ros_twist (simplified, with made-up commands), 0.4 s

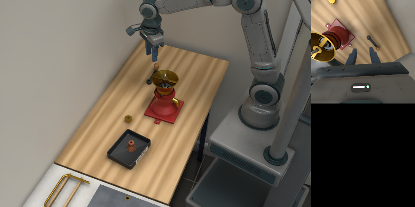R 511 113 183, 0 0 -100, 90 -43 0, 38. Camera -198 1104 1194, 39 -56 -73, -82 -57 0

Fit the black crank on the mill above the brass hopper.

twist: {linear: {x: 0.045, y: -0.029, z: -0.110}, angular: {x: 0.00, y: -0.01, z: 0.69}}
gripper: {position: 0.038}
